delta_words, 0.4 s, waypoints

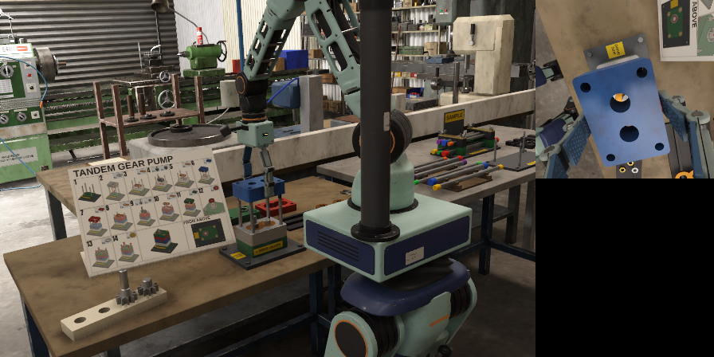R -48 415 1376, 0 100 1, -57 0 83, 90. Base. Camera 608, -1 27 96, 100 5 0

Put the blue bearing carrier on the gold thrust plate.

R down 39 close 10 B500500500
